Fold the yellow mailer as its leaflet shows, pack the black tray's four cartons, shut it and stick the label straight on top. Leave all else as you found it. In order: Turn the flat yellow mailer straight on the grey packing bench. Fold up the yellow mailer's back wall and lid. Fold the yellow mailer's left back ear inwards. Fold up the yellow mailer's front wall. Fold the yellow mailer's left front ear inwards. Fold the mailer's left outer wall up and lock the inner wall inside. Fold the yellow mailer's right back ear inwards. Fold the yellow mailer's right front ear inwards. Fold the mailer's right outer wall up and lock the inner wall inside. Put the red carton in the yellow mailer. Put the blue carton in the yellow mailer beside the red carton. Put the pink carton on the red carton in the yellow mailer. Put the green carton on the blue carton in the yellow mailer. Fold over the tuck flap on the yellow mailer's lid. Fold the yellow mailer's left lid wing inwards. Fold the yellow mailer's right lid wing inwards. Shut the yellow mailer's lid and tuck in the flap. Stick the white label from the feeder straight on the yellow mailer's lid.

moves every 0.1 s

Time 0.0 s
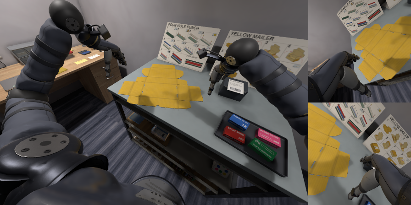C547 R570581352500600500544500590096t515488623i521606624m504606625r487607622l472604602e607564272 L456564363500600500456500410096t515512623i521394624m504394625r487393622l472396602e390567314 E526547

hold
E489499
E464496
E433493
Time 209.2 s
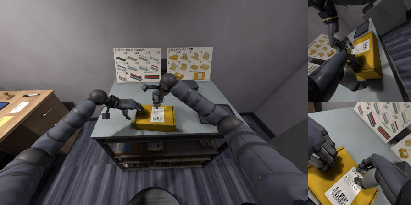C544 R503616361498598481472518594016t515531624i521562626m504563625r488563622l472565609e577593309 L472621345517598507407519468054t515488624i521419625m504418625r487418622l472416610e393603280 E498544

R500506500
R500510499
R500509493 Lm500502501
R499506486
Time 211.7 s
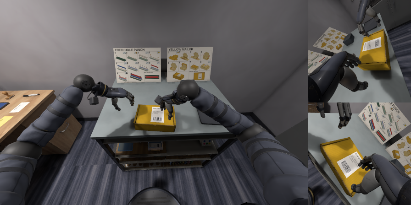C544 R519608341501600491460509591061t515509624i521585626m504585625r488584622l472587609e596593299 L458605352512599506412513455060t515491624i521416625m504416625r487415622l472413610e388593282 E498544

R554489514508487501500 L468484509498488503500
R554488512507487502500 L479491505499491503500
R553489510506487504500 L490496502
R551491509506487505500
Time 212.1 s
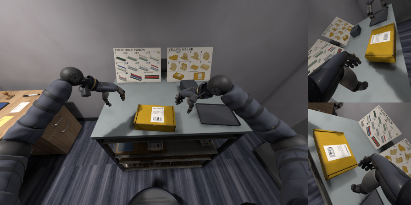C544 R542603347499600502442498582060t515509624i521585626m504585625r488584622l472587609e616588284 L447601355507600505418509443060t515491624i521416625m504416625r487415622l472413610e385589281 E498544

R539494506504490504500 L500501500500500500500
R525496503503494502500
R511498502501497501500
R503500501500499500500
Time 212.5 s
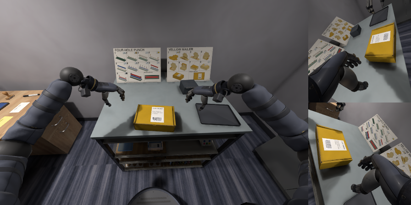C544 R554601349494600506434491575060t515509624i521584626m504585625r488584622l472587609e624585275 L447601355507600505418509443060t515491624i521416625m504416625r487415622l472413610e384589281 E498544

hold
hold
hold
hold
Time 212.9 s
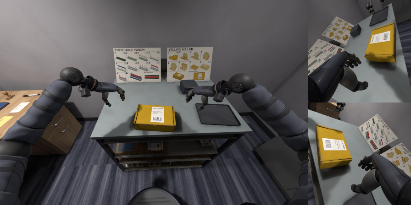C544 R554601349494600506434491575060t515509624i521584626m504585625r488584622l472587609e624585275 L447601355507600505418509443060t515491624i521416625m504416625r487415622l472413610e384589281 E498544

hold
hold
hold
hold
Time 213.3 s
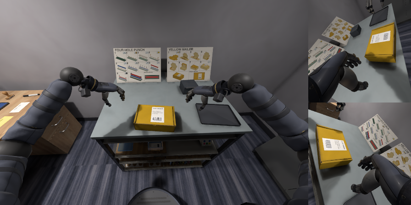C544 R554601349494600506434492575060t515509624i521584626m504585625r488584622l472587609e624585275 L447601355507600505418509443060t515491624i521416625m504416625r487415622l472413610e384589281 E498544

done
